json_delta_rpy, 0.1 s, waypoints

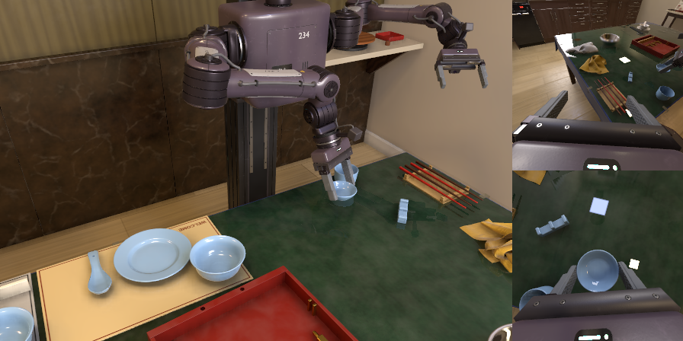R 432 -25 83, 38 14 -91, 35 -94 0, 76. L 350 481 250, 74 -46 -50, -54 -84 -3, 110. Base. Camera 1118 -652 695, -75 41 -53, 48 88 0

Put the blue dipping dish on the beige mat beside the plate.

{"right": {"position": {"x": 0.3, "y": -0.1, "z": 5.1}, "rotation": {"roll": 0.4, "pitch": -0.3, "yaw": 0.0}, "grip": 0.60}, "left": {"position": {"x": 0.4, "y": 0.3, "z": -0.3}, "rotation": {"roll": 0.1, "pitch": -0.1, "yaw": 0.0}}, "base": {"forward": -0.6, "left": -0.4, "turn_left": 0.0}}
